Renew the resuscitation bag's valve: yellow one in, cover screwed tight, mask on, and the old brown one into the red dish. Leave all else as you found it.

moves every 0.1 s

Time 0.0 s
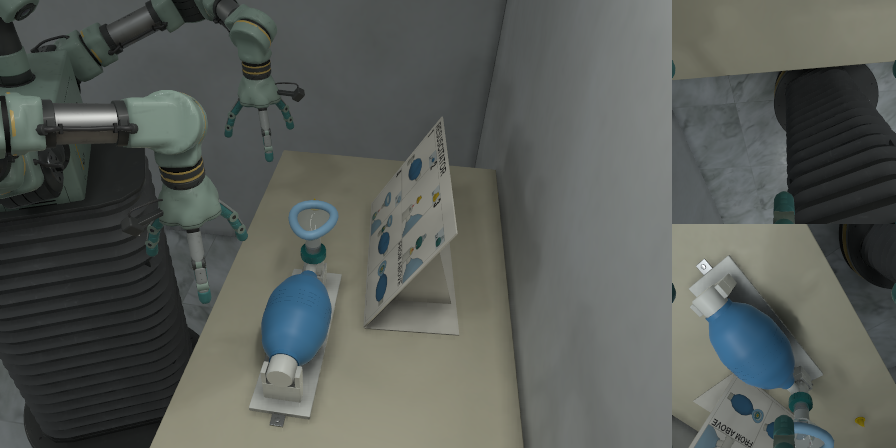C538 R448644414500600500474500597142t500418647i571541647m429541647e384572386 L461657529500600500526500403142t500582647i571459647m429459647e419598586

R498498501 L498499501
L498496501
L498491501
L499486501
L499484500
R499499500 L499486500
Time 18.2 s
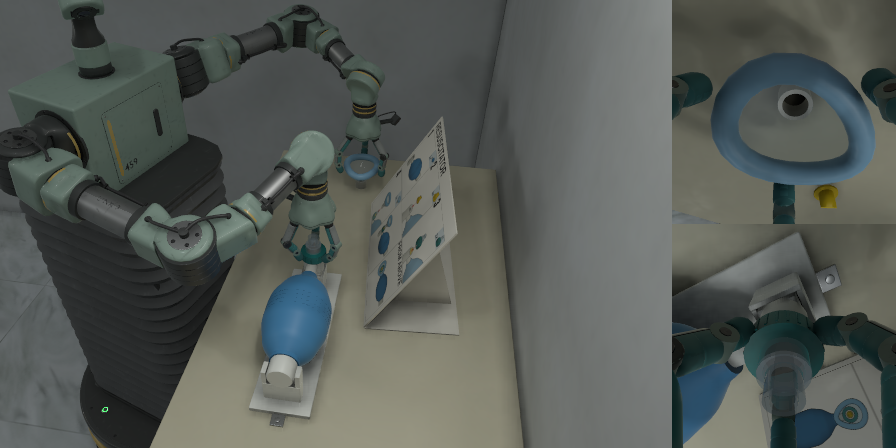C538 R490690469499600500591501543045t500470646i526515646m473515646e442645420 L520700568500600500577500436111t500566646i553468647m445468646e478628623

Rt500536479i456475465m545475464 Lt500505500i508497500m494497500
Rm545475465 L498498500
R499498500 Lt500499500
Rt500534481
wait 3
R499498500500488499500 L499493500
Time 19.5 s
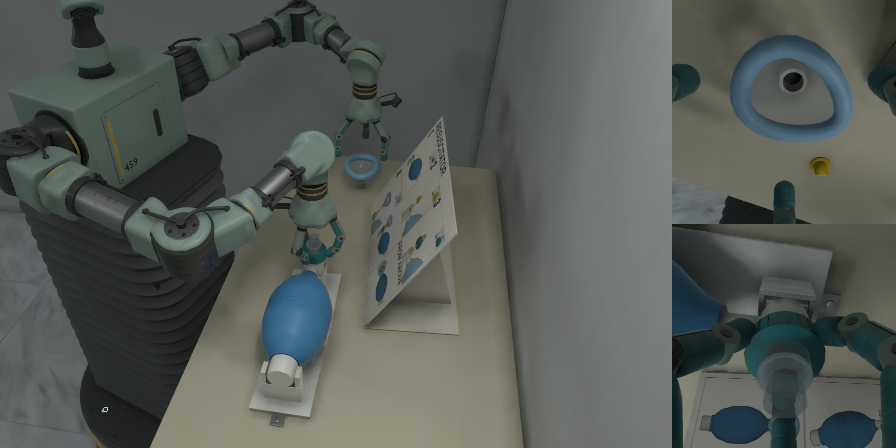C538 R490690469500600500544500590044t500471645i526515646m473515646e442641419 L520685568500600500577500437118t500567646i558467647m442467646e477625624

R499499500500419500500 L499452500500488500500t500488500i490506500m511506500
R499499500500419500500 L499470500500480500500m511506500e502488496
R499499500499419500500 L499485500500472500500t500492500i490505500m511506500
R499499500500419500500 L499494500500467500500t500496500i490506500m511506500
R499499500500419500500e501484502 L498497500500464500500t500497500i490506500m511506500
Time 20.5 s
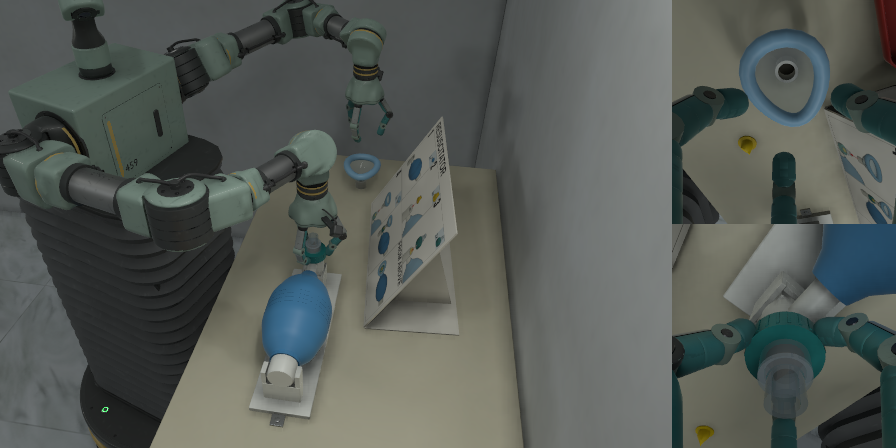C538 R491690469500600500400500499044t500471645i526515646m473515646e442626418 L520676568500600500600500507058t500543646i531483647m471483646e477622624

R499499499500418500500 L498498500500463500500t500488500i490505500m505503500
R499499499500419500500 L498498500500463500500t500488500i495503500m504502500
R499499499500419499500 L499498500500462500500t500489500i496502500m503502500
R499499499500419499500e501491503 L499498499500463500500t500492497i487508494m514508495e502499498
R499499499500419499500 L499499499500465500500t500498500i499501500m502501500
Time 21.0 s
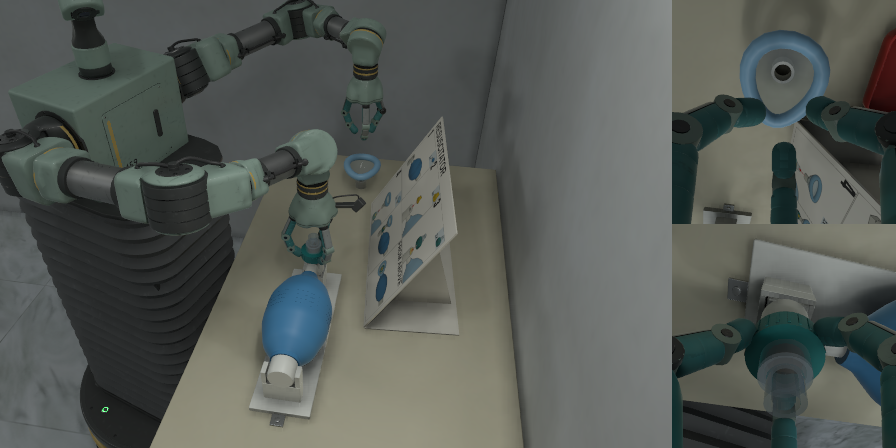C538 R491690469500600500463500407044t500471645i526515646m473515646e442620419 L520676568500600500582500558026t500524645i516491645m483490645e477623624

R499498499500419500500 L499499499500469500500t500493498i491505496m508505497
R499498499500419500500 L498499499500477500500t500483494i483510490m517510490
R499498499500418500500 L498498500500485500500t500500501i501500500m500500501
R499497499500418500500 Li510494504m491495504
R499497499500420500500
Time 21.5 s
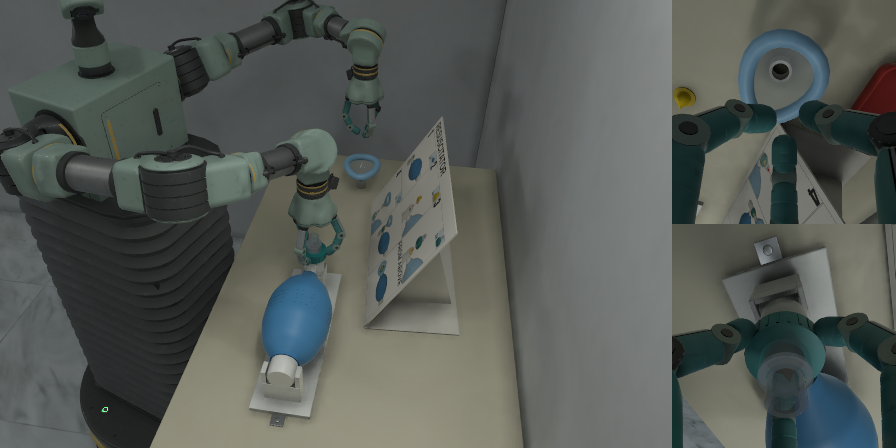C538 R491689469500600500556500417044t500471645i526515646m473515646e442615420 L520676568500600500564500577017t500520645i513493643m487493644e477623624

R500497499500431500500
R500497499500444500500t500527487i463481477m538480477 L499499499
R500498499500464500500t500510497i486493495m515492495
Rt500499500i501500500m499500500
Rt500498500i502501500m499501500
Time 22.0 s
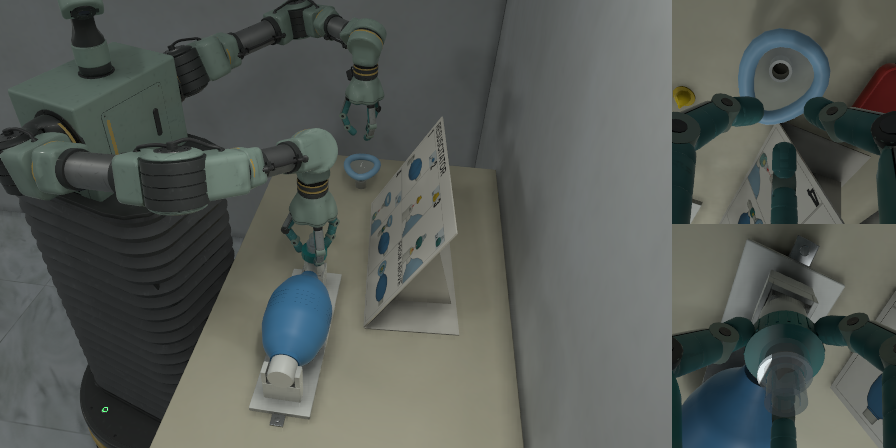C538 R491689469500600499597500474048t500469646i528516646m471516647e442613421 L520676568500600500564500577032t500524646i521488646m479488647e477623624

R499499500500500499500t500497500i502501500m498502500
R499499500500513499500t500497500i503502500m498502500
R498499500500529499500t500495500i504502500m496503500e501508499
R498498500501549500500t500495501m497502500
R498498500501565500500t500495501
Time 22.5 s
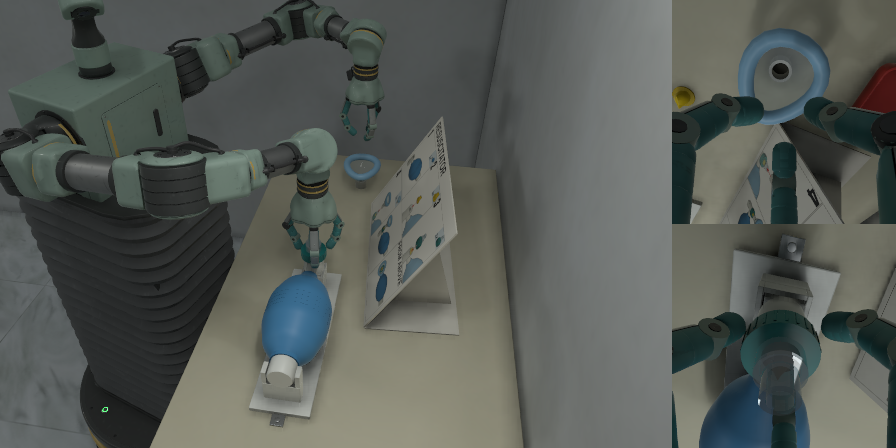C538 R491689469500600500584500446059t500462646i532518646m468519647e442614421 L520676568500600500564500577032t500524646i521488646m479488647e477623624

R498499500501575500500t500499501i501501500
R499499500500579500500
R498499500500581500500
R499499499500581500500
R498499500500581500500
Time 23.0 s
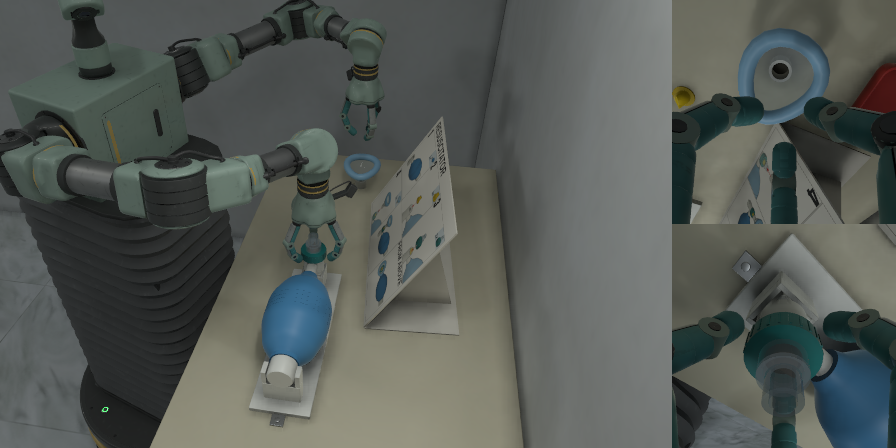C538 R491689469500600500507500400060t500462647i532519646m467519647e442617420 L520676568500600500564500577032t500524646i521488646m479488647e477623624

R498499499500581499500e501515497
R498498500500581499500
R498498499500581499500
R499499499500582500500
R499499499500582500500
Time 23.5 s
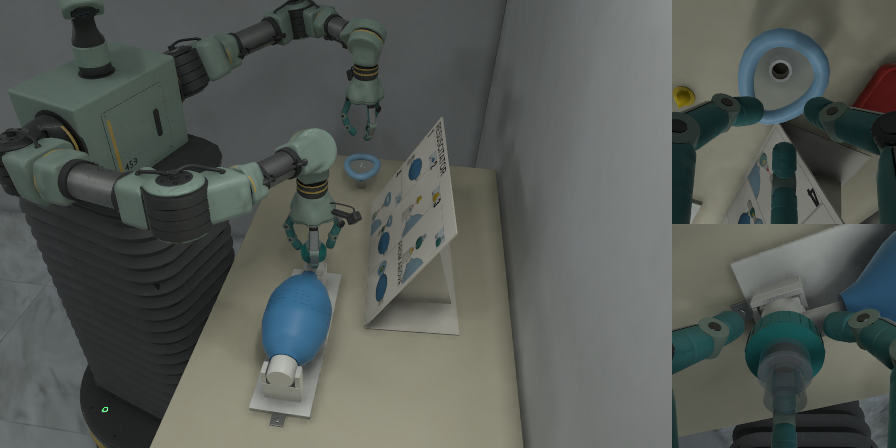C538 R491689469500600500410500456060t500462647i532519646m467519647e442622418 L520676568500600500564500577032t500524646i521488646m479488647e477623624

R499499500500582500500
R498499500500581500500
R498499500500581500500e502520501
R498499500500579500500t500504500i497498500m504498500
R499499500500571500500t500505500i496498500
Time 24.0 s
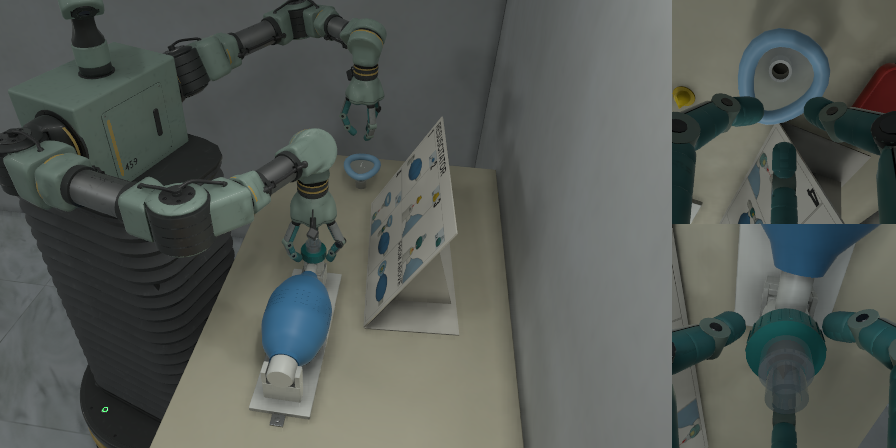C538 R491689469500600500418500557056t500464647i531518646m469518647e442628418 L520676568500600500564500577032t500524646i521488646m479488647e477623624

R499499499500559499500t500505500m504497500
R499499499500540499500t500505500i496498500m504497500
Rt500505500i501500500m504497500
R498499500t500505500m504498500
Rt500508498i489495497m510494497
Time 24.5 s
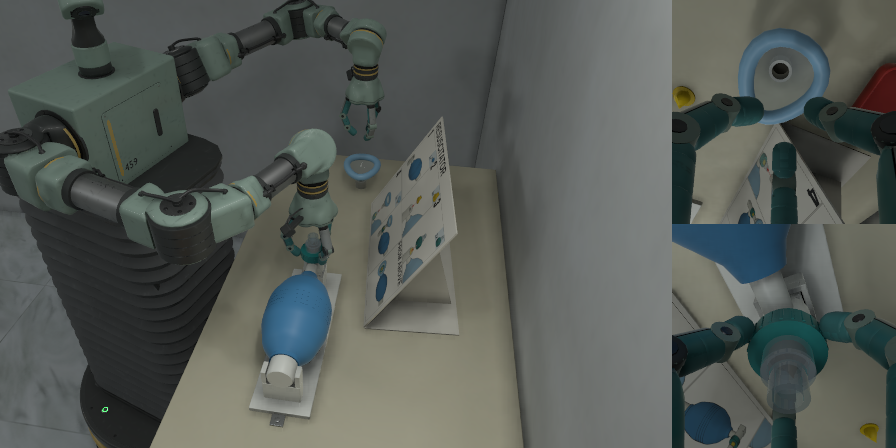C538 R491689469501600500451501587049t500470647i531517647m473516647e442632418 L520676568500600500564500577032t500524646i521488646m479488647e477623624

Rt500522490i469483485m528484485
Rt500534480i455476469m541476469
R499498500500498500500t500537477i454475464m544475464
R499498500500486500500t500535478i454475465m543475465
R498498500500471500500t500534479
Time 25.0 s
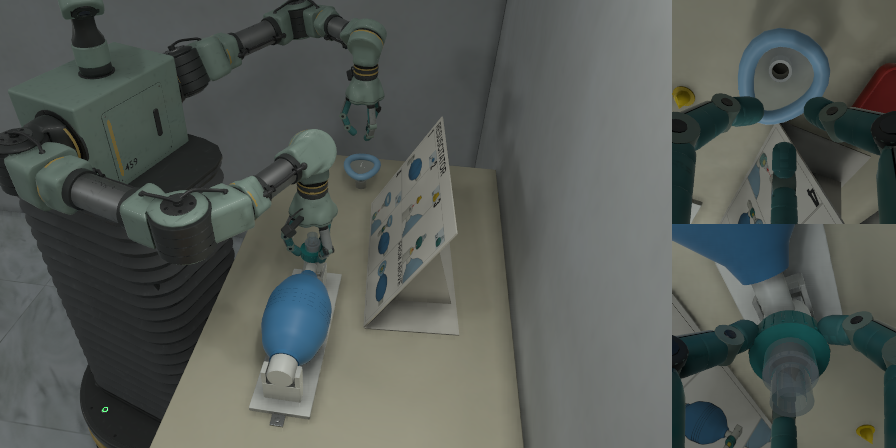C538 R491689469500600500449500586044t500473645i528517646m474515646e442632418 L520676568500600500564500577032t500524646i521488646m479488647e477623624

R498497500500451500500t500534480
R498497500500436500500
R498497499500425500500
R498498499500421500500
R498498499500419500500i455473465m544476465
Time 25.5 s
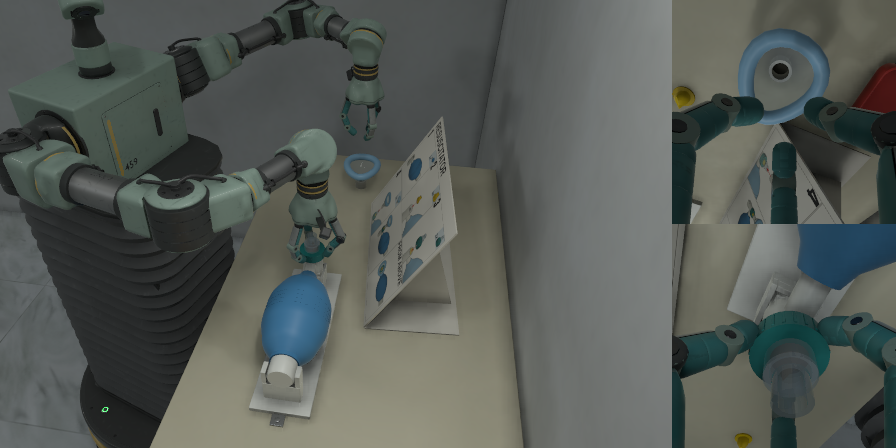C538 R491689469500600500401500513044t500473645i528517646m474515646e442626418 L520676568500600500564500577032t500524646i521488646m479488647e477623624

R498498499500419500500
R498498499500419500500e500488503
R498498498500419500500
R498498498500419499500
R498498497500418499500m545477465
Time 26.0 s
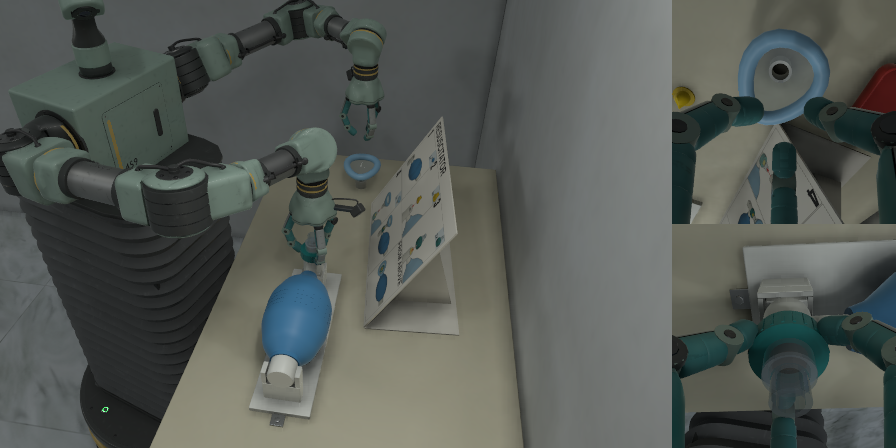C538 R490689470500600500441500419044t500473645i528516646m474515646e442621419 L520676568500600500564500577032t500524646i521488646m479488647e477623624

R498498497500419499500
R498498498500419500500
R498498498500419500500
R499498498500418500500
R499498498500418500500
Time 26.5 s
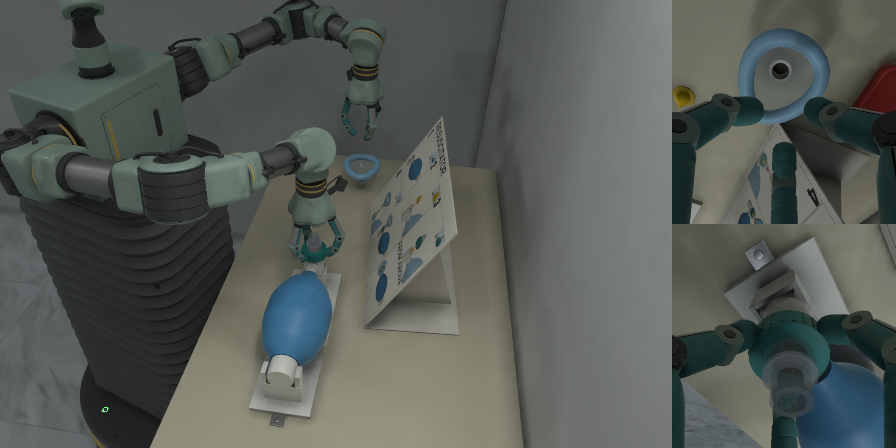C538 R490689469500600500543500410044t500473645i528516646m475515646e441615420 L520676568500600500564500577032t500524646i521488646m479488647e477623624

R499498499500420500500
R499498499500429500500
R499498500500441500500t500526487i462480477m537481477
R499498500500461500500t500509497i485492495m514493495
R499498500500478499500t500499500i501500500m500500501
